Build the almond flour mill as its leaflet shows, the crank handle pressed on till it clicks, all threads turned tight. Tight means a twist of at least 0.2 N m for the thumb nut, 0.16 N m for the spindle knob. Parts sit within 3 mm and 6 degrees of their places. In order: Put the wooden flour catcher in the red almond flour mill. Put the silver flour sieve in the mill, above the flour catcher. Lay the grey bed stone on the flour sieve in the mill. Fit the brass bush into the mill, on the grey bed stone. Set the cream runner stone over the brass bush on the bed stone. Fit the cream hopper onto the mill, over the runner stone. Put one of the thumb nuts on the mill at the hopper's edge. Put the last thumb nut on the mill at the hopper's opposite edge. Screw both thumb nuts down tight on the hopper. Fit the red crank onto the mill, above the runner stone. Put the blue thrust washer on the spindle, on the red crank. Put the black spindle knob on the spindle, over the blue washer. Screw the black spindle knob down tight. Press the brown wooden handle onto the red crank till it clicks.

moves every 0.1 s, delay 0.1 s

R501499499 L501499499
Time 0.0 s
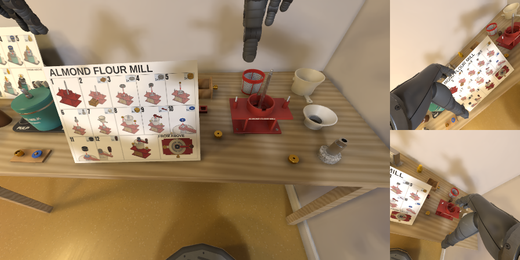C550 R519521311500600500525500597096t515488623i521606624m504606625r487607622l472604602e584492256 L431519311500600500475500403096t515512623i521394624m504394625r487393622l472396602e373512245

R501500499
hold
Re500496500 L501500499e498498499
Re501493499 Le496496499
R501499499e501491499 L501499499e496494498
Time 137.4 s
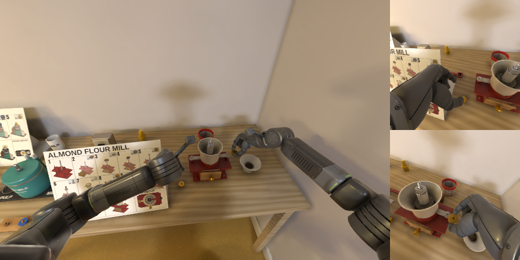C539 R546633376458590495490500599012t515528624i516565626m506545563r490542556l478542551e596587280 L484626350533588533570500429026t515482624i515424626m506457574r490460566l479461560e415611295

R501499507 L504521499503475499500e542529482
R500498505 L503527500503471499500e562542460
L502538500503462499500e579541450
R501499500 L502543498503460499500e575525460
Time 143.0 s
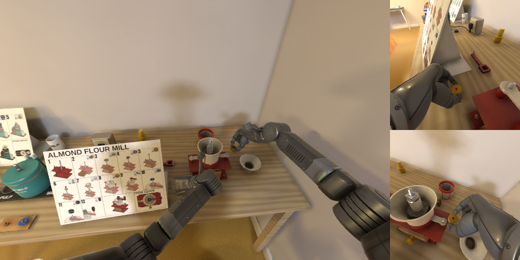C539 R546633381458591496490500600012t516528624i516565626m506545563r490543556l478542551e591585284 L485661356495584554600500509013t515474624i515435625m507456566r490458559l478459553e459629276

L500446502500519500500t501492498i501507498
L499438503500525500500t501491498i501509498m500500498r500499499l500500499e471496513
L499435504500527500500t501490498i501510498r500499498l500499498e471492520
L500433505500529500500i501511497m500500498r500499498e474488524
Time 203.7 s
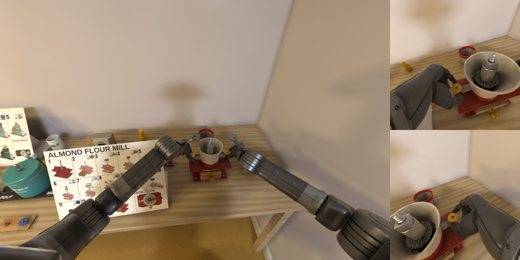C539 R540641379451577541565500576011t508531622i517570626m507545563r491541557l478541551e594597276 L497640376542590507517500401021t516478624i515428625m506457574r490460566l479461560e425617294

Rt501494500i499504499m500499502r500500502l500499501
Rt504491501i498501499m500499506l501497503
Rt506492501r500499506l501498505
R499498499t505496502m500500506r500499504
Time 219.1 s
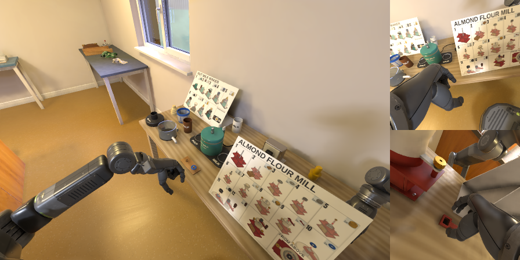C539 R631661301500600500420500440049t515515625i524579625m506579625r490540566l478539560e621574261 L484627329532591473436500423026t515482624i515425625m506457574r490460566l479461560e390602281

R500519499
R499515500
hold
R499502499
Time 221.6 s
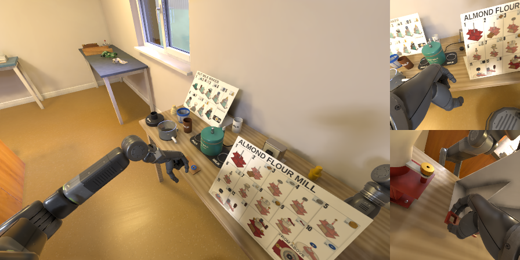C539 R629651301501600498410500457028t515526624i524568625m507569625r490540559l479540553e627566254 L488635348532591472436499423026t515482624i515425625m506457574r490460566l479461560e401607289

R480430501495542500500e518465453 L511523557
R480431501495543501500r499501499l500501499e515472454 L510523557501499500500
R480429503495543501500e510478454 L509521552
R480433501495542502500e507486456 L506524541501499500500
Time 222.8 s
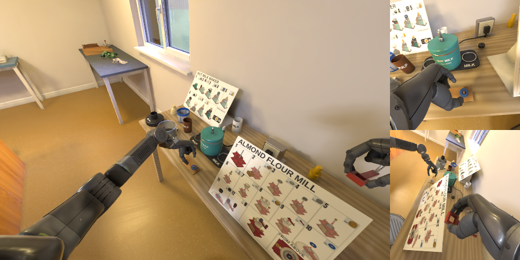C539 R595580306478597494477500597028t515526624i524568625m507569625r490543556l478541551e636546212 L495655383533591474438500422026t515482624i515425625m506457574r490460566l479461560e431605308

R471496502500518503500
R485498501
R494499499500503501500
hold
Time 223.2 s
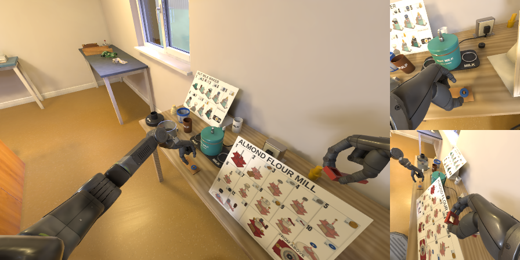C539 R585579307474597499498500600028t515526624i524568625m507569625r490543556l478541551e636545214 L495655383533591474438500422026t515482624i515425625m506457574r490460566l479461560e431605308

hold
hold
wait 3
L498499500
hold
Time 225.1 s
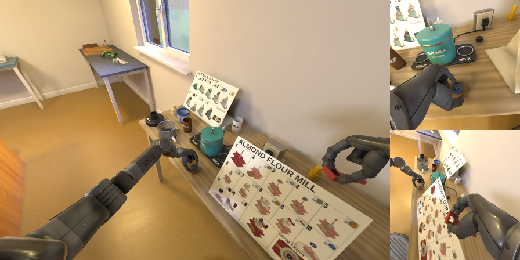C539 R585579307473596499498500600028t515526624i524568625m507569625r490543556l478541551e636545214 L498667380533591474438500422026t515482624i515425625m506457574r490460566l479461560e435609306

hold
hold
R498499499500501499500 Lt500494500i500504500
hold
Lt500495500
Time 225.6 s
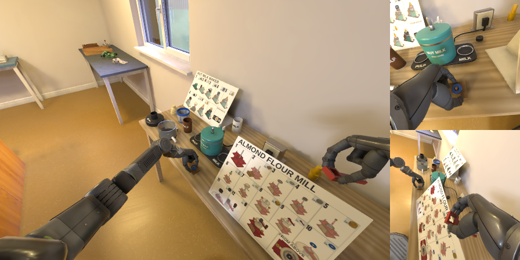C539 R585579307474597499499501600028t515526624i524568625m507569625r490543556l478541551e636545214 L499667380533591474438500422022t515479624i515427625m506457574r490460566l479461560e436609306

Lt500496500i500503500
Lt500496500i500503500
Lt500496500i500503500
R499498499 Lt500496500i500503500
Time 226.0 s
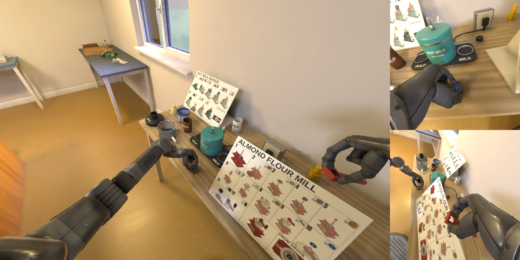C539 R585579307474597499499501600028t515526624i524568625m507569625r490543556l478541551e636545214 L499667380533591474438500422015t515474624i515430625m506457574r490460566l479461560e436609306

Lt500496500i500503500
Lt500499500i500501500
Lt500495498i500505499m500500499r500500499l500500499
Lt501491497i501509498m500500497r500500497l501500497
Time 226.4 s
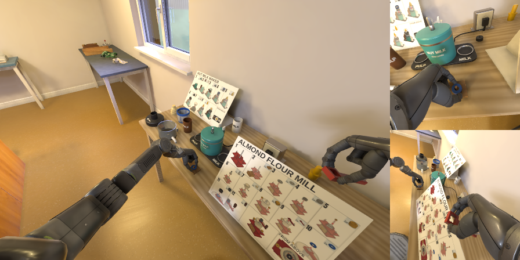C539 R585579307474597499499501600028t515526624i524568625m507569625r490543556l478541551e636545214 L499667380533591474438500422013t515472625i515431625m506457574r490460566l479461560e436609306

Lt501489497i502511498m500500497
Lm500500497r500500497l501499497
Lt501489497m500500497r500500497
Lm500500497r500500497l500500498
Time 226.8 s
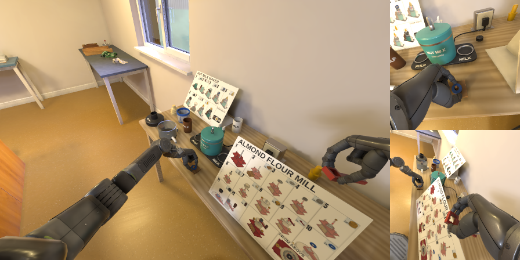C539 R585579307474597499499501600028t515526624i524568625m507569625r490543556l478541551e636545214 L499667380533591474438500422013t515472624i516432625m506457570r490460562l479460556e436609306

Lt501488497m500500497r500500497l500500498
hold
Li500510497m500500497r500499497l500499498
hold
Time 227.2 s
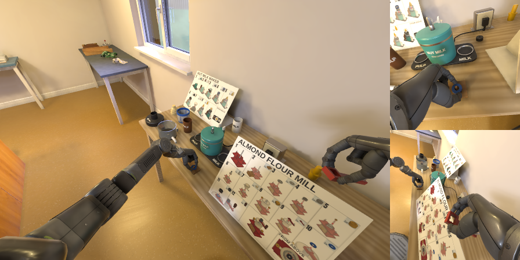C539 R585579307474597499499501600028t515526624i524568625m507569625r490543556l478541551e636545214 L499667380533591474438500422011t515471624i516432625m506457566r490460559l479460554e436609306

hold
R496499506500499498500e499492508 L499491499m500499498r499499499l500499498
R492500514501499496500e498486517 L499482499
R485502529502498493500e495479535 L497473496500499500500
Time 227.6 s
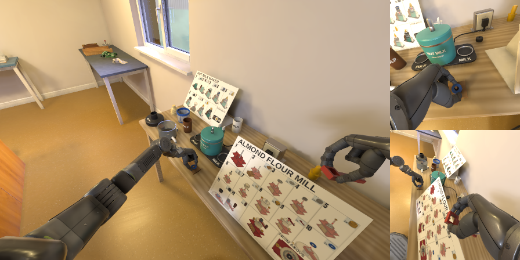C539 R584579308475597499498501600028t515526624i524568625m507569625r490543556l478541551e635544215 L499665380533591474438500422012t515471624i515432625m507456564r490459557l478459552e435609306

R479505541502498490500e490473550 L495467491500499501500m500499499r500499499
R474507550502498488500e483470562 L492461479501498502500
R472506554503498487500e476472565 L489455468502497503500
R473506552503497487500 L486451458502496503500
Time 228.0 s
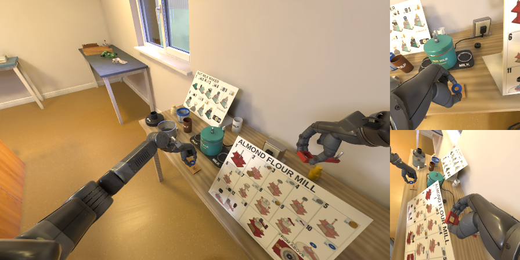C539 R576583328491600501495499600028t515526624i524568625m507569625r490543556l478541551e629531240 L496649373531592476440500420012t515471624i515432625m506455562r490458556l478458551e421609301

R475506548503497487500 L486447454502496503500
R482504536503498490500 L486446454502496503500
R488502524502499494500 L487445454502496504500
R496500511 L487446454502496504500
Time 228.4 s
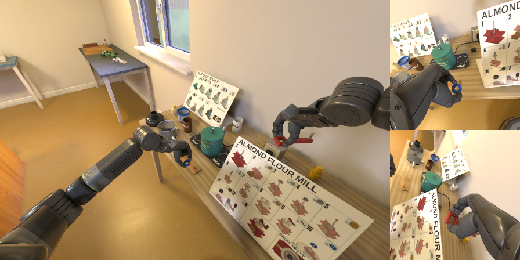C539 R570585343504600503492497600028t515526624i524568625m507569625r490543556l478541551e622527256 L491631357529594481445500417012t515471624i515432625m506455562r490458556l478458551e409606296

R499499503501500499500 L487446454502497504500
L487448456502497504500
L488452460501497503500
L490462469501497503500
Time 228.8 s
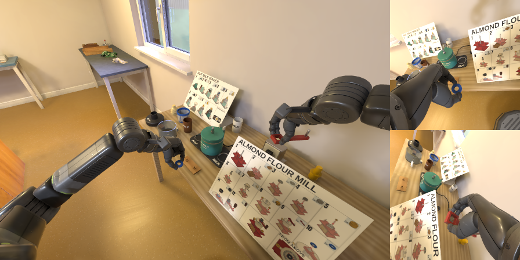C539 R569585345505600504491497600028t515526624i524568625m507569625r490543556l478541551e619527259 L485610340524596486449501414012t515471624i515432625m506455562r490458556l478458551e398599294

L493474479
L497487490
hold
L500498499
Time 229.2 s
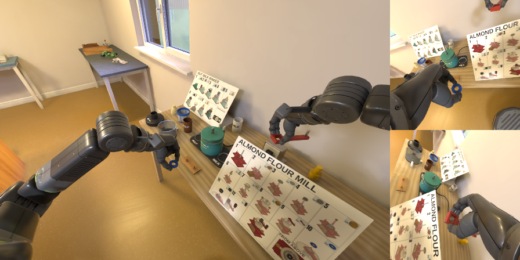C539 R569585346505600504491497600028t515526624i524568625m507569625r490543556l478541551e619527259 L483602333523597487451500413012t515471624i515432625m506455562r490458556l478458551e395595295

hold
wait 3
R501498498 L501499499
L502499499
hold
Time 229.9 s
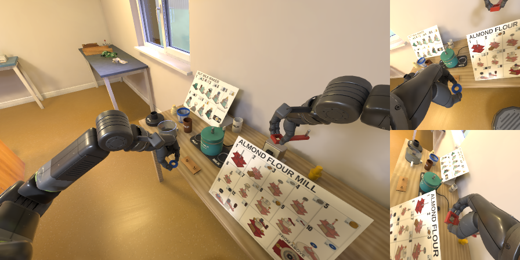C539 R569585345505600504491496600028t515526624i524568625m507569625r490543556l478541551e620527259 L483602333523597487451500413012t515471624i515432625m506455562r490458556l478458551e396595295

hold
R500498499 Lt500490498i502511498r500499500
hold
B500500498
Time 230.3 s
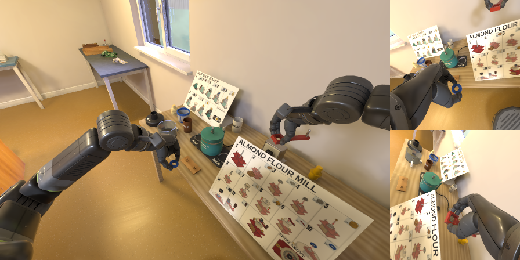C539 R569585345505600504491496600028t515526624i524568625m507569625r490543556l478541551e620527259 L483602333523597487451500413012t515471624i515433625m506455562r490457556l478458551e396595295

B500500492
B500500483
B500500473
B500500463
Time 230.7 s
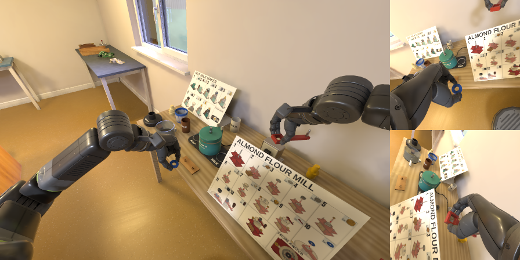C539 R569585345505600504491497600028t515526624i524568625m507569625r490543556l478541551e620527259 L483602333523597487451500413012t515471624i515433625m506455562r490457556l478458551e396595295

B500500454
B500499445
B499499438
B499500432
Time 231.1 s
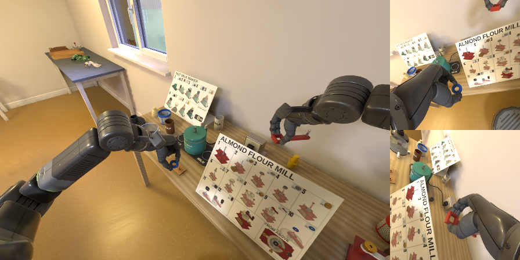C539 R569585345505600504491497600028t515526624i524568625m507569625r490543556l478541551e620527259 L483602333523597487451500413012t515471624i515433625m506455562r490457556l478458551e396595295

L500498498 B500500425
B500500420
B500500418
B499500416
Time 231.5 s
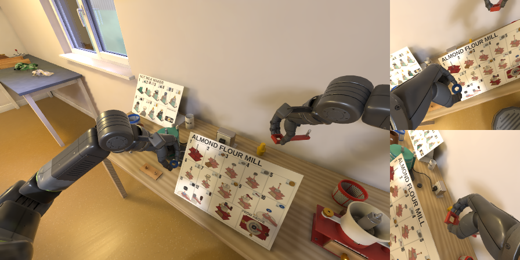C539 R569585345505600504491496600028t515526624i524568625m507569625r490543556l478541551e620527259 L483601333523597487451500413012t515471624i515433625m506455562r490457556l478458551e396595295

B500499415
B500499414
B500500415
B499500419
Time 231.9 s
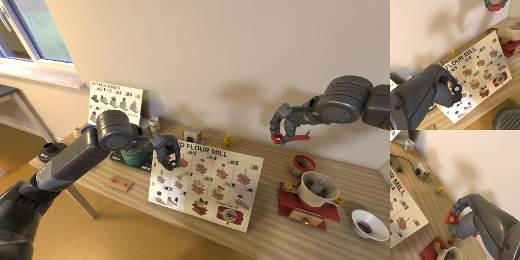C539 R569585345505600504491496600028t515526624i524568625m507569625r490543556l478541551e620527259 L483601333523597487451500413012t515471624i515433625m506455562r490457556l478458551e396595295

B499500422
B500499427
B500500433
B500500441
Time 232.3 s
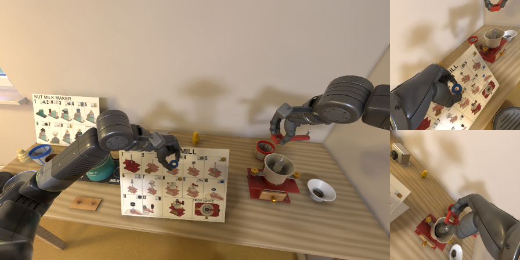C539 R569585345505600504491496600028t515526624i524568625m507569625r490543556l478541551e620527256 L483601333523597487451500413012t515471624i515433625m506455562r490457556l478458551e397595298

B500500447
B500499456
B500500466
B500500476
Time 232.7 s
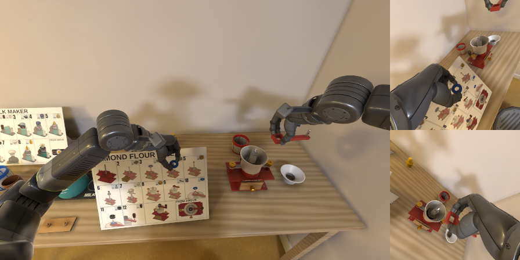C539 R569585345505600504491496600028t515526624i524568625m507569625r490543556l478541551e620527259 L483601333523597487451500413012t515471624i515433625m506455562r490457556l478458551e396595295

B500500485
hold
hold
hold
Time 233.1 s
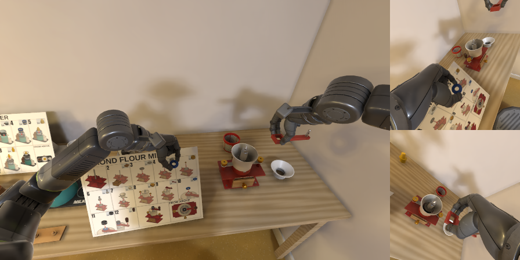C539 R569585345505600504491496600028t515526624i524568625m507569625r490543556l478541551e620527259 L483601333523597487451500413012t515471624i515433625m506455562r490457556l478458551e396595295

hold
hold
R496505504
R492513512
R485526524
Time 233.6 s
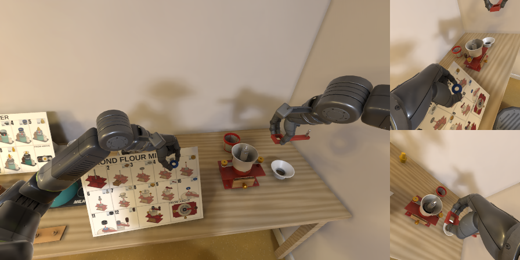C539 R569586346505600504491496600028t515526624i524568625m507569625r490543556l478541551e619527260 L483601333523597487451500413012t515471624i515433625m506455562r490457556l478458551e396595295

R479536533
R474543539e470520541
R475542538e467521539
R481532529
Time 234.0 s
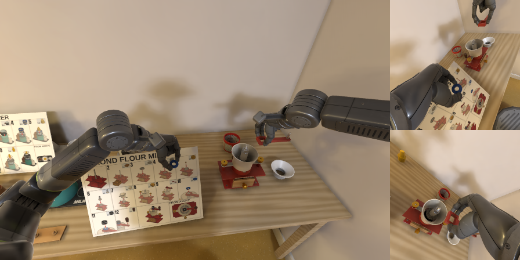C539 R560602360505600503491497600028t515526624i524568625m507569625r490543556l478541551e607535277 L483601333522597487451500413012t515471624i515433625m506455562r490457556l478458551e396595295

R488520518
R495508508
hold
hold
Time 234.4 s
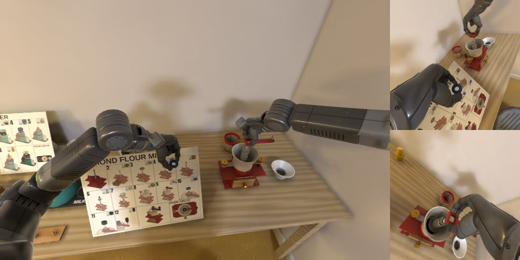C539 R556609367505600504491497600028t515526624i524568625m507569625r490543556l478541551e603539281 L483601332523597487451500413012t515471624i515433625m506455562r490457556l478458551e396594295

hold
R500498499
hold
hold
Re502506500
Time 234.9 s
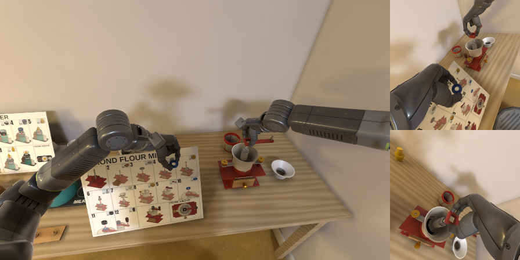C539 R555609367505600504491497600028t515526624i524568625m507569625r490543556l478541551e603539281 L483601333523597487451500413012t515471624i515433625m506455562r490457556l478458551e396594295

Re506517499
Re509528499 Lt501489497
Re508533498
Re506534498
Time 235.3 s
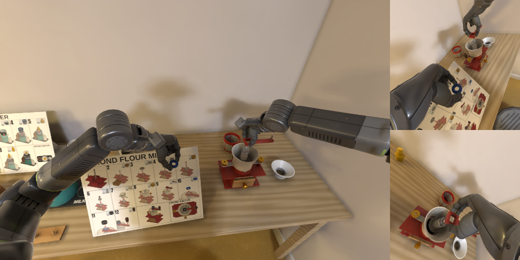C539 R555609367505600504491497600028t515526624i524568625m507569625r490543556l478541551e605545281 L483601333523597487451500413012t515471624i515433625m506455562r490457556l478458551e396594295

Re503533499
Re501535498
Re499533498
Re496531499
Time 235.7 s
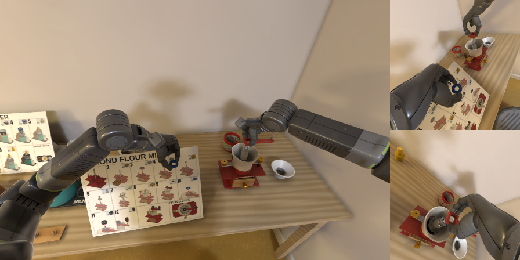C539 R555609367505600504491497600028t515526624i524568625m507569625r490543556l478541551e607559280 L483601333523597487451500413012t515471624i515433625m506455562r490457556l478458551e396595295

Re494532499
Re492534498
Rt505539483i497478492e490531499
Re487531499
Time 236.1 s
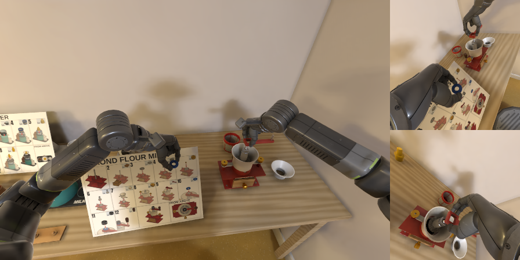C539 R555609367505600504491497600028t515526624i524568625m507569625r490543556l478541551e605572280 L483601333523597487451500413012t515471624i515433625m506455562r490457556l478458551e396595295

Re487528499
hold
R501499499
hold
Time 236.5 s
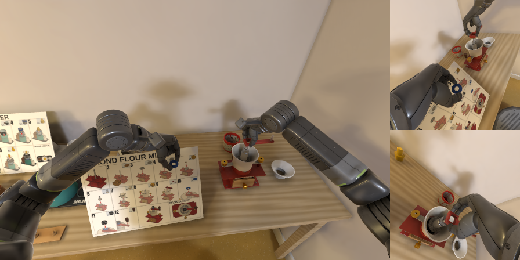C539 R555609367505600504491497600028t515526624i524568625m507569625r490543556l478541551e600582279 L483601333523597487451500413012t515471624i515433625m506455562r490457556l478458551e396594295

hold
hold
R499503499499504499500
R497509499499506498500
R497515499499505499500
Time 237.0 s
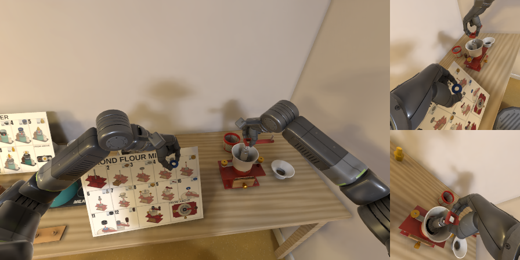C539 R555611367506600503495497600028t515526624i524568625m507569625r490543556l478541551e599583280 L483601333523597487451500413012t515471624i515433625m506455562r490457556l478458551e396595295

R499516499
R501512499 Lt502490498i501511497
R501507499
R501504499
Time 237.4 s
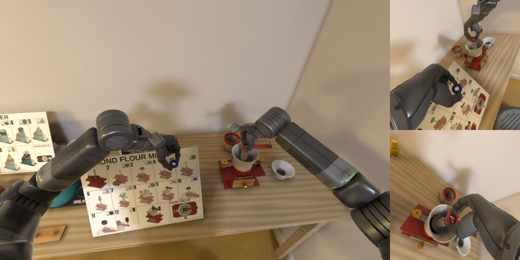C539 R555616367507600502497498600028t515526624i524568625m507569625r490543556l478541551e598585279 L483601333523597487451500413012t515471624i515433625m506455562r490457556l478458551e396595295

R500504498
R500502499
hold
R501499499
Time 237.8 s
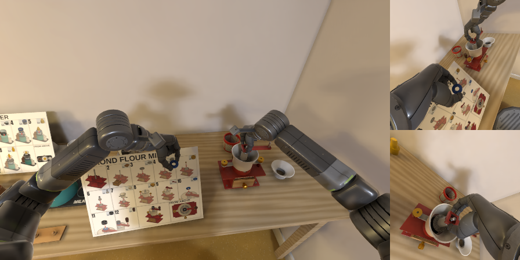C539 R555618367507600502497498600028t515526624i524568625m507569625r490543556l478541551e598586279 L483601333523597487451500413013t516472625i515433625m507455562r490457556l478458551e396594295

Lt500489497
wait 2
R500502499
R500506498
R500506498500497499500
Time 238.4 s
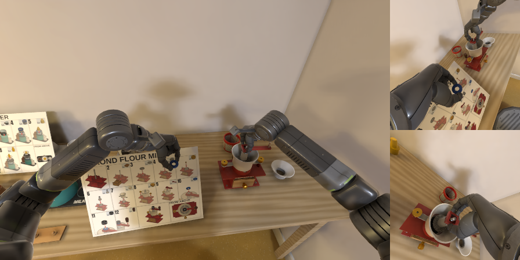C539 R555619368507600502497498600028t515526624i524568625m507569625r490543556l478541551e598586279 L483601333523597487451500413012t516471625i515433625m507455562r490457556l478458551e396595295

R501502499500495499500
R501499499500495500500 Lt499489497i502510497
R501498499
hold
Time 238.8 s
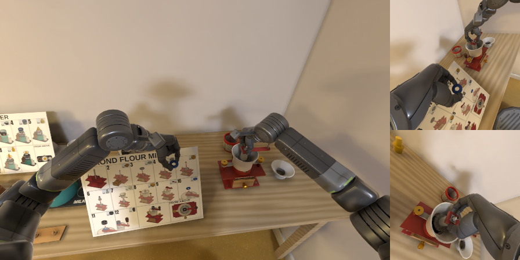C539 R555621367507600502492498600028t515526624i524568625m507569625r490543556l478541551e598587278 L483601333523597487451500413012t516471625i515433625m507455562r490457556l478458551e396595295

hold
R500499499t504530489i498484495m499485494
Rt501511498i499494499m500495499
Rt500499500i500501500m500501500
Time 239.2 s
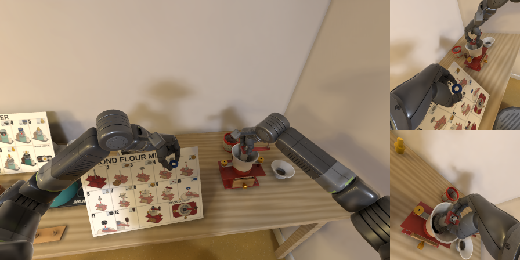C539 R555621367507600502492498600028t515526624i524568625m507569625r490543556l478541551e599587278 L483601333523597487451500413012t515471624i515433625m507455562r490457556l478458551e396594295

Rt500499500i500501500m500501500
Rt500499500i500502500m500502500
Rt500499500i500502500m500502500
Rt500494500i500505500m500505500r500499501l500499501
